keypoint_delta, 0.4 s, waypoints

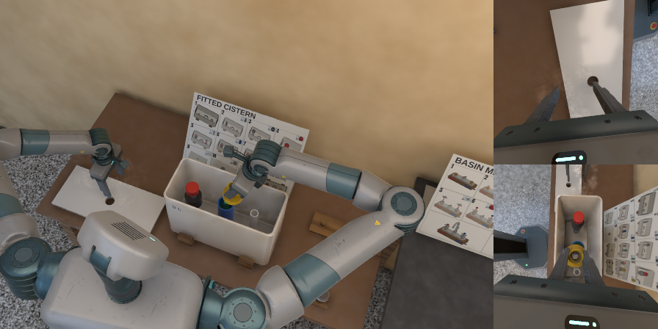R 10 1299 704, -31 94 15, 47 1 88, 32. L -405 1575 871, 0 100 0, -36 0 -93, 85. Base. Camera 1643, 3 85 52, 100 -4 0

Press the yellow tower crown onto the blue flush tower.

R479535519506500514494499491 L500500500 B500500500
